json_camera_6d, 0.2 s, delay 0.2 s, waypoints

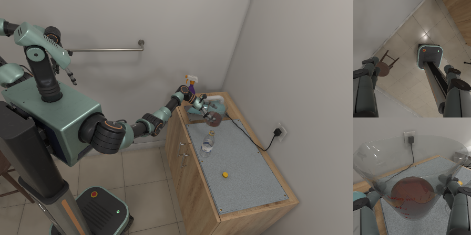R 229 -27 1291, 84 52 16, -26 64 -72, 104, tips 0 -62 146, 12 60 147, -12 58 147. L -618 -222 1160, -12 71 70, 85 43 -29, 126, tips 0 75 145, 12 -74 147, -12 -74 147. Camera 1055, 12 -71 -70
{"right": {"position": [0.229, -0.027, 1.291], "rotation": [0.482, -0.558, -0.675, -0.263, 0.643, -0.719], "gripper": 0.104, "thumb": [0.000, -0.062, 0.146], "index": [0.012, 0.060, 0.147], "middle": [-0.012, 0.058, 0.147]}, "left": {"position": [-0.618, -0.222, 1.160], "rotation": [0.507, -0.559, 0.657, 0.854, 0.432, -0.291], "gripper": 0.126, "thumb": [0.000, 0.075, 0.145], "index": [0.012, -0.074, 0.147], "middle": [-0.012, -0.074, 0.147]}}

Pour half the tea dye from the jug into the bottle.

{"right": {"position": [0.294, -0.037, 1.216], "rotation": [0.470, -0.556, -0.686, -0.284, 0.641, -0.714], "gripper": 0.090, "thumb": [0.000, -0.026, 0.144], "index": [0.012, 0.032, 0.147], "middle": [-0.012, 0.033, 0.147]}, "left": {"position": [-0.618, -0.222, 1.158], "rotation": [0.507, -0.560, 0.655, 0.854, 0.432, -0.291], "gripper": 0.126, "thumb": [0.000, 0.075, 0.145], "index": [0.012, -0.074, 0.147], "middle": [-0.012, -0.074, 0.147]}}
